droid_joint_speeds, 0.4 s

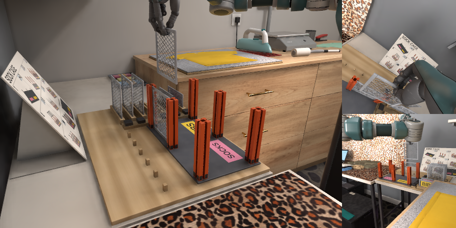R joints 83 56 -65 95 59 -83 44, 630 -276 344, 2 -3 -100, 99 -16 3, 0, tips 14 38 123, 24 50 125, 6 51 125, -10 42 56, -22 41 51. Torso joints 667. Base. Camera 1011 380 401, -48 -79 -39, -85 52 -1

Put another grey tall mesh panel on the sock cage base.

[0.08, -0.53, -0.12, -0.09, -0.25, -0.18, 0.37, 1.00, 0.000, 0.000, 0.000, 0.000, 0.000, 0.000, 0.000, 0.000, 0.000, 0.000, 0.000, 0.000, 0.000, 0.000, 0.000, 0.000, 0.000, 0.000, 0.000]
